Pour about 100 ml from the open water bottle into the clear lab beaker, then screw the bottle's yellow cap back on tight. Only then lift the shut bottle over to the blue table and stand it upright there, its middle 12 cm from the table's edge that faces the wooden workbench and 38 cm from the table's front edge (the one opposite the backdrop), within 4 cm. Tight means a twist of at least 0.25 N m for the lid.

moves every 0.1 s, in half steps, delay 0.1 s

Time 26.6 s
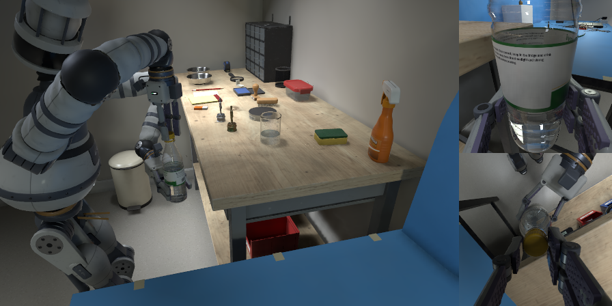C526 R456576453500600500535500594030e440522387 L457622451558521421419500441059e433563545

R500504500500614500500
R499504502500614500500e488484507
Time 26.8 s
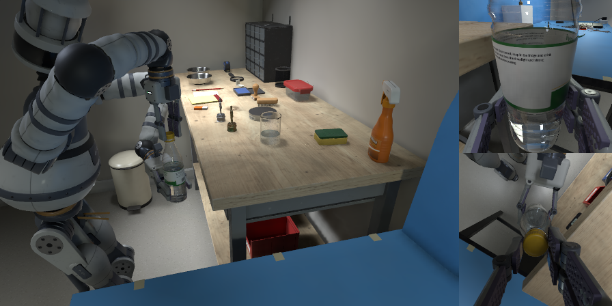C526 R456576453500600500573500568030e437519388 L457622451558521421419500441059e433564545

R498504501498612499500e499498502
R499504502500614500500e503502503
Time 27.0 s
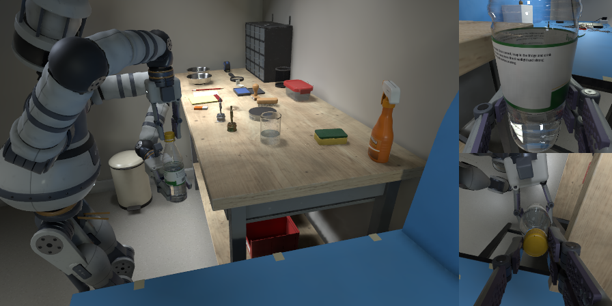C526 R456576453500600500593500536030e436517388 L457622451558521421419500441059e433563545

R500504500500614500500e505506497
R500502500500616500500e501500502
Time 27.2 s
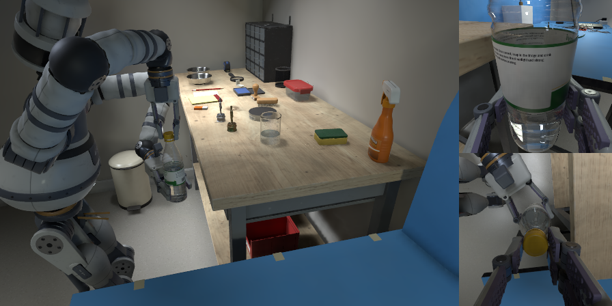C526 R456576453500600500600500499030e436517389 L457622451558520421419499441059e433564545

R499504502500614500500e500500500
R501504502500612500500e501500502
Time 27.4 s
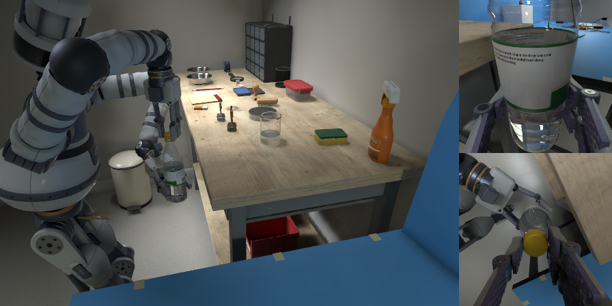C526 R455576453500600500592500460030e436518388 L457622451558521421419499441059e433563545

R502504501500612500500e501500504
R502502501500614500500e501500502
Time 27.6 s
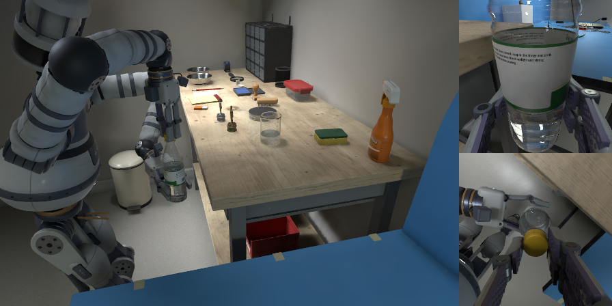C526 R455576453500600500571500429030e436517389 L457622451558521421419499441059e433564545

R500504500500616500500e503502503
R500502500500614500500e501500502
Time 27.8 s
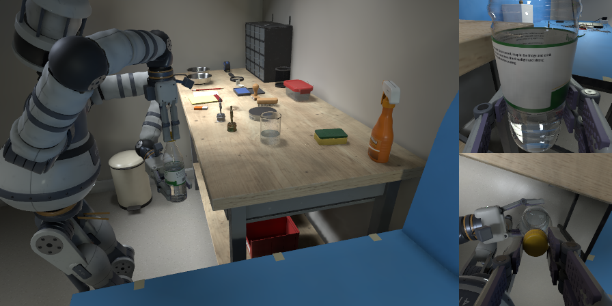C526 R456576453500600500539500408030e436517389 L457622451558521421419499441059e433563545

R502504501499614502500e503502503
R502504501500614500500e502502501
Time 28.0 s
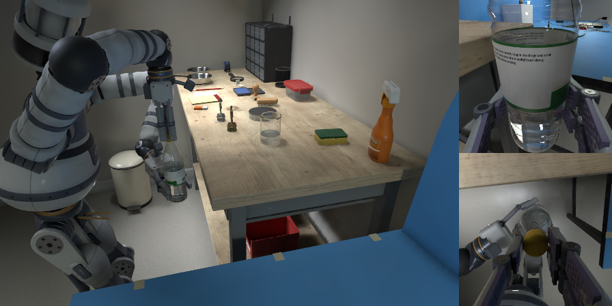C526 R455576453500600500501500400030e436517389 L457622451558521421419499441059e433563545

R502504501500612500500e502502501
R502502501500614500500e500500500
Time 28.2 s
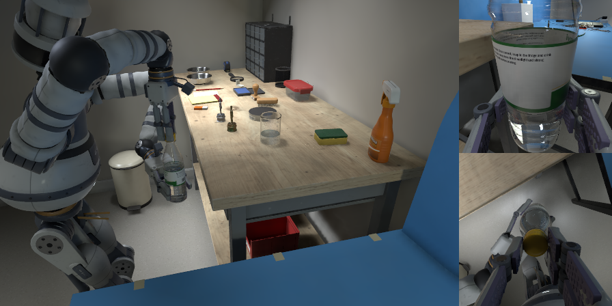C526 R456576453500600500464500407030e436517389 L457622451558522421419499441059e433563545

R502502501500614500500e499498502
R502502501500614500500
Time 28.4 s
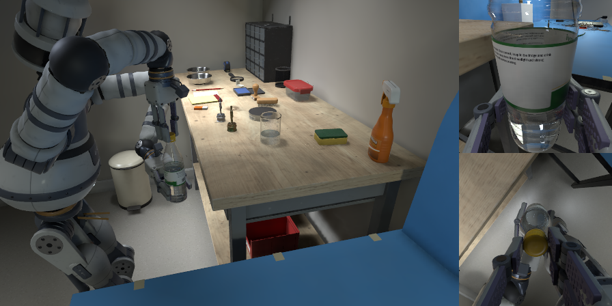C526 R456577453500600500432500427030e436517389 L457622451558522421419499441059e433563545

R500504500500602500500
R500504500500580500500
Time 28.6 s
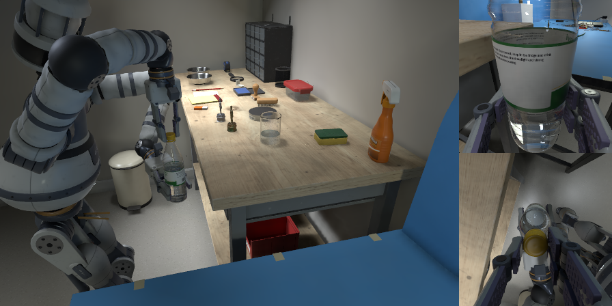C526 R456576453500600500409500458030e435516389 L457622451557522421419500441059e433563545

R501502498500552500500
hold
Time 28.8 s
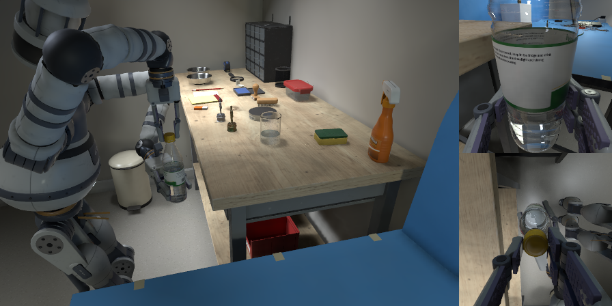C526 R456577453500600500401500484030e433514390 L457622451557522421419500442059e433563545

hold
R502502501500506500500
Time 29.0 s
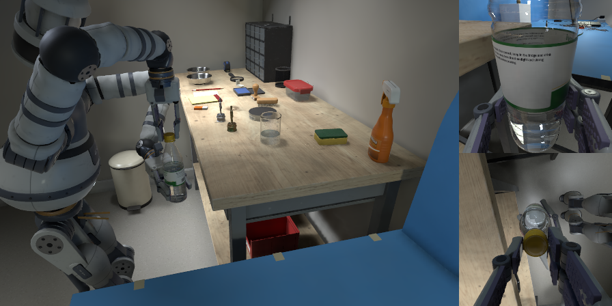C526 R456577453500600500400500494030e432513390 L457622451556522420418500442059e433562545

hold
hold
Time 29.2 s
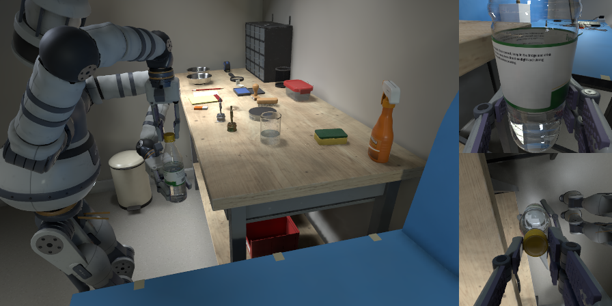C526 R456577453500600500400500494030e432513390 L457622451556522420418500442059e433562545

R500502500500504500528
hold
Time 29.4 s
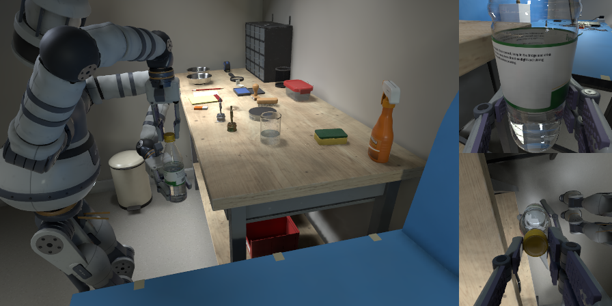C526 R456577453500600500400500494030e432513390 L457622451556522420418500442059e433562545

hold
hold
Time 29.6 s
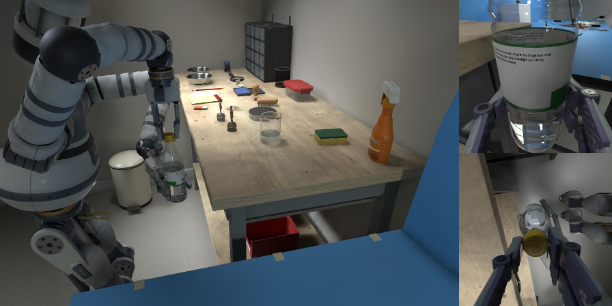C526 R456577453500600500400500494030e432513390 L457622451556521420418500442059e433563545

hold
R500500500
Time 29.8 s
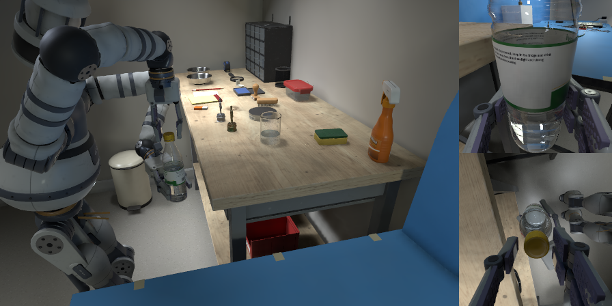C526 R456577453500600500400500495055e432513390 L457621451558521421419501441059e433563545

R500500500500498500500
R500502500495480495500
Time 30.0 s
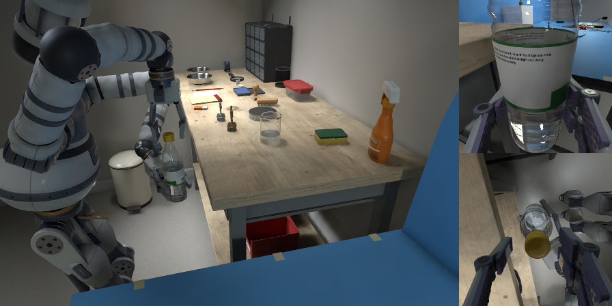C526 R456577453500600500400500496058e432513390 L457621451558521421420501441059e433563545

R501502498492460490500e505504503
R501504498488438482500
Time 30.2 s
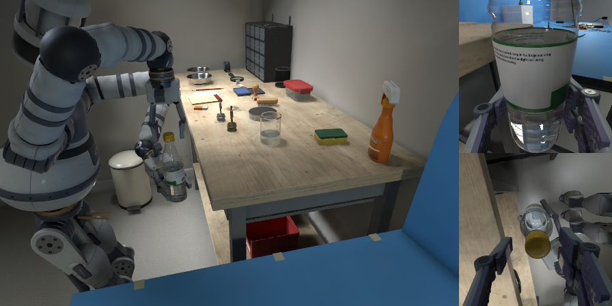C526 R456577453501600499400501491058e433513391 L457622451558521421419501441059e433563545

R501506498485426479500
R500504500483420477500e505504497
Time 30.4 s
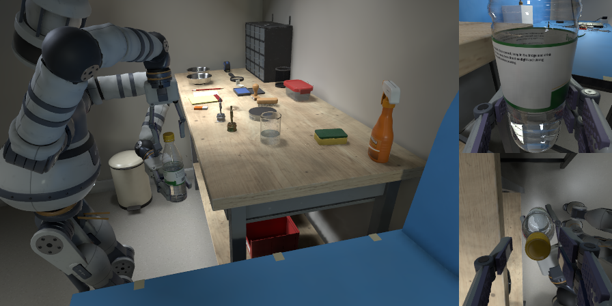C526 R456578453507600496404505472058e433514391 L457622451558521421419501441059e433563545

R500504500483418477500e515518490
R501506498483418477500
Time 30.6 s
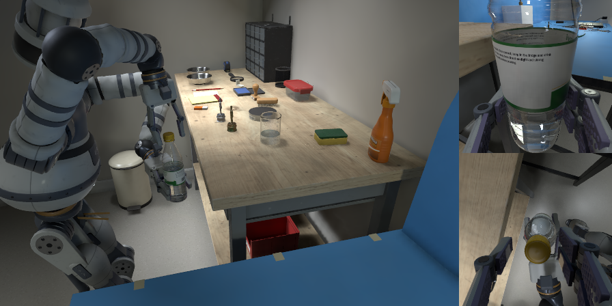C526 R456578453516598493416510447058e433514391 L457621451558521421419501441059e433563545

R501508498483420479500
R500504500483418477500
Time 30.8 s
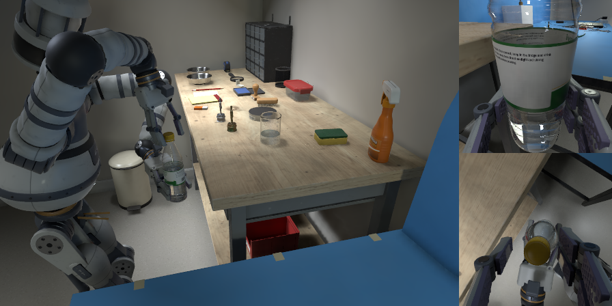C526 R456579453526596494435513425058e435516390 L457622451558521421419500441059e433563545

R500504500485418478500
R500506500485420479500
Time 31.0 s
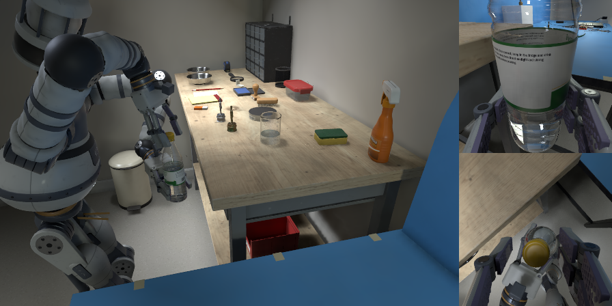C526 R456579453535594497460512409058e434516388 L457621451558521421419501441059e433563545

R500506500485422479500e501524465
R499504502486434482500
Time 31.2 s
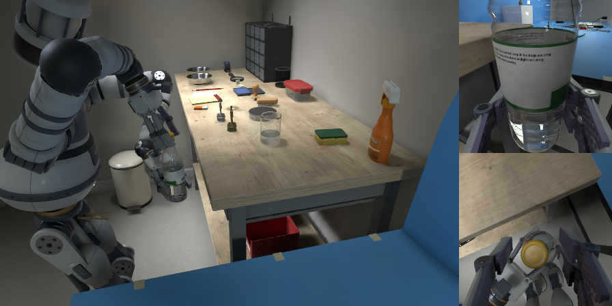C526 R456580453542591503487509401058e434518384 L457622451558521421419501441059e433563545

R500502500489450487460
R500502500494472492460
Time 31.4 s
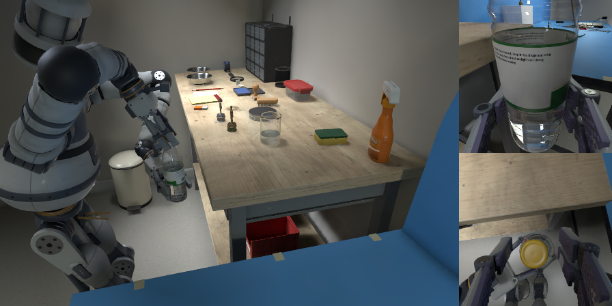C526 R456580453547588510512504401058e434520381 L457621451558521421419501441059e433563545

R500500500499490498460
hold
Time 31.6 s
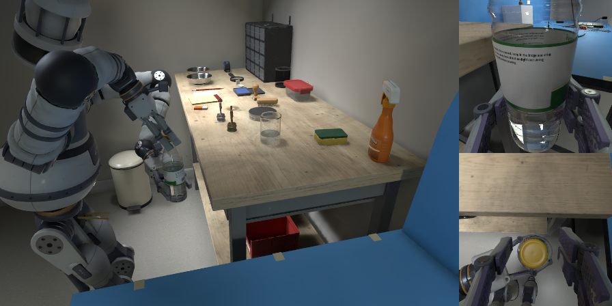C526 R456580453548587513524501403058e434522379 L457622451558521421419501441059e433563545

R500500500500502500460
R500500500500500500470
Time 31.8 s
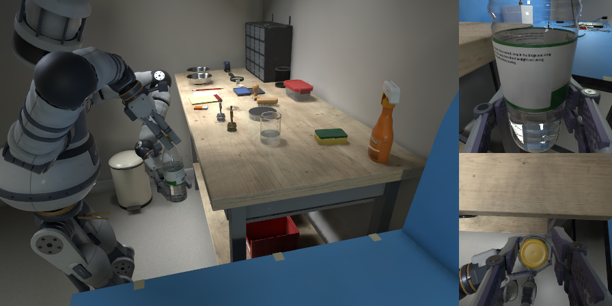C526 R456580453548587513525501403030e434522379 L457622451558521421419501441059e433563545

hold
hold
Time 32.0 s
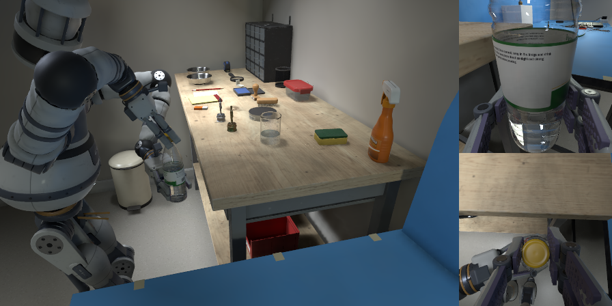C526 R456580453548587513525501403029e434522379 L457622451558521421419501441059e433563545

hold
L500498500500500500540
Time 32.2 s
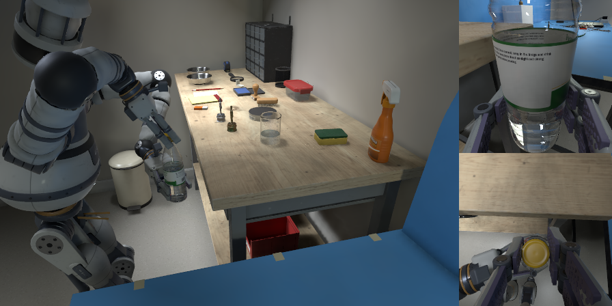C526 R456580453548587513525501403029e434522379 L457622451558521421419501441059e433563545

L500498500500500500540
L500498500500500500540
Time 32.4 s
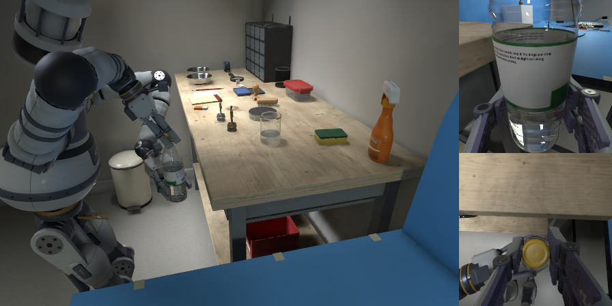C526 R456580453548587513525501403029e434522379 L457622451558521421419501441059e433563545

L500500500500500500540
L500500500500500500540
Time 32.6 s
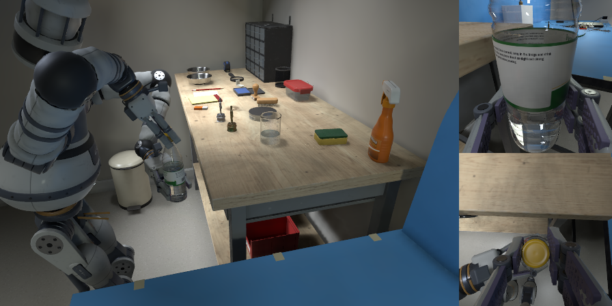C526 R456580453548587513525501403029e434522379 L457622451558521421419501441059e433563545

L500502500500500500540
L500500500500500500525
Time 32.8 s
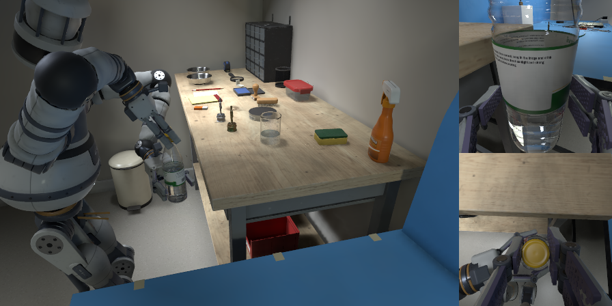C526 R456580453548587513525501403029e434522379 L457621451558521421419501441083e433563545

hold
hold
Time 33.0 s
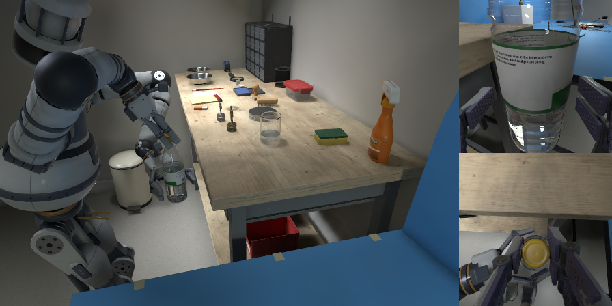C526 R456580453548587513525501403029e434522379 L457621451558521421419501441103e433563545

hold
R506498485500502500500 L491498512
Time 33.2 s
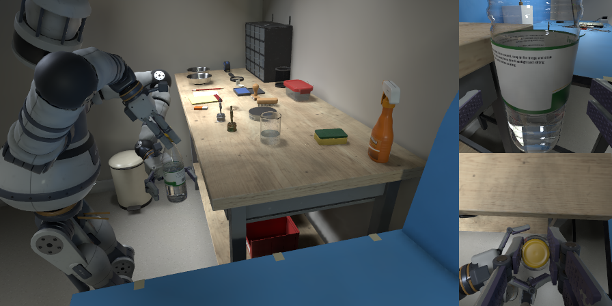C526 R456580453548587513525501403029e434522379 L457621451558521421419501441120e433563545

R516498461500506500500 L477492533
R527500429500512500500 L467488547
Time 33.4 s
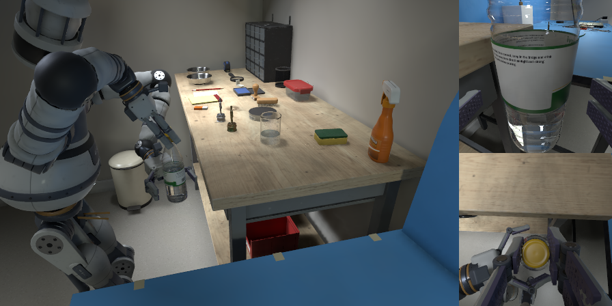C526 R457580452548587513525501403029e434522378 L457621452558521421419501441120e433563545

R532500403500518500500 L464486549
R534498387498520499500e463568414 L474490537
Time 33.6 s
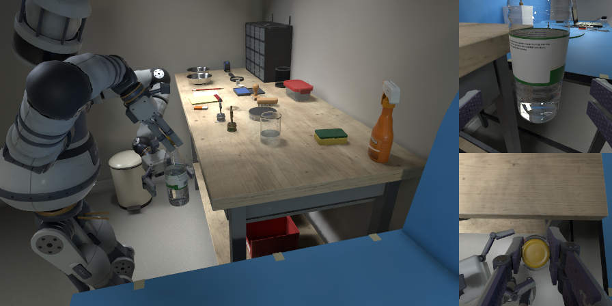C526 R459580446548587512521502402029e432525372 L453620457558521421419501441120e431562550

R530498380498522499500e462584418 L487494519
R528500379498524499500e457582429 L497500503
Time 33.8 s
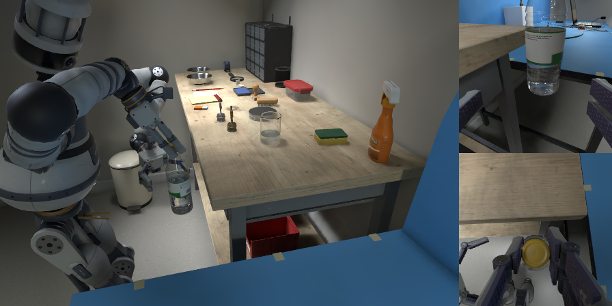C526 R463580435549587509515502401029e428532363 L450619461558521421420501441120e429561554

R526500377498524499500e449582435
R528496377498524499500
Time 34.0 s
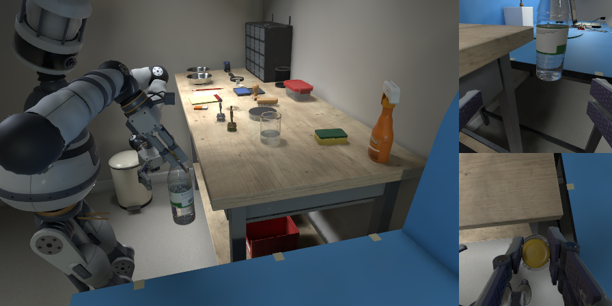C526 R466581424549587506508502400029e424541355 L450619461558521421419501441120e429561554

R532500378496524501500 L500502500499500502500
R543500383496526499500
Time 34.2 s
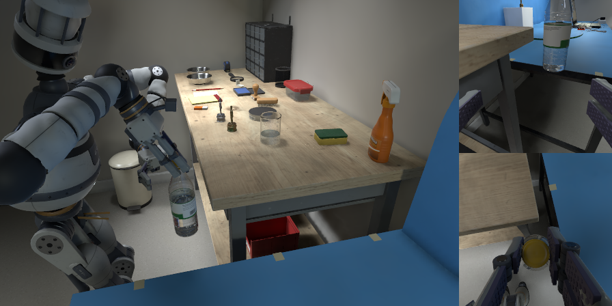C526 R468580412550587502501502400029e418549349 L450619461558521421419501441120e429561554

R552502388496526499500
R564506397498526499500
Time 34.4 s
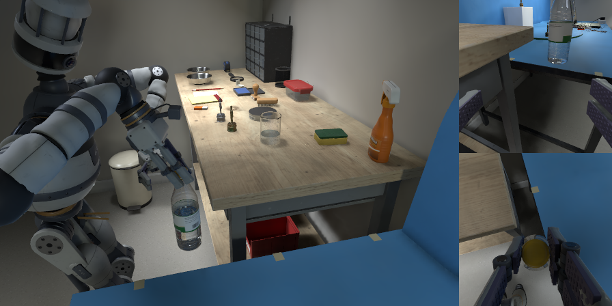C526 R473581400549587498493502400029e414555346 L450619461558521421419500441120e429561554

R577506404499526498500
R587508411499526498500
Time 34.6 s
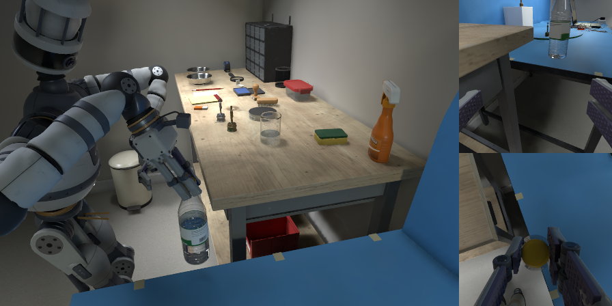C526 R477581392549587495486501401029e413558345 L450619461558521421419500441120e429561554

R592508419497526497500
R590512426497522497500
